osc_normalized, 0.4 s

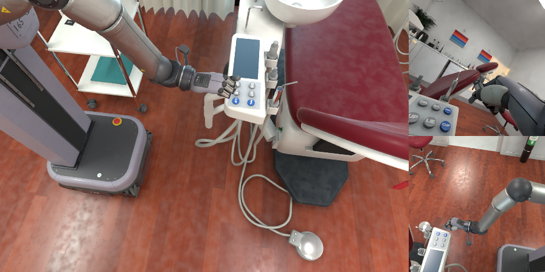R 635 -32 855, 68 16 -71, 71 -34 61, 0, tips 35 70 71, 17 38 101, 5 34 54, -9 32 49. Camera 616 -448 1411, -6 44 -90, 99 13 0

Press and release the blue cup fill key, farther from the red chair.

[0.039, 0.058, -0.069, -0.069, 0.001, -0.004, 1.00, -0.008, 0.000, 0.001, 0.000, 0.000, 0.000, 0.000, 0.000, 0.000, 0.000, 0.000, 0.000]
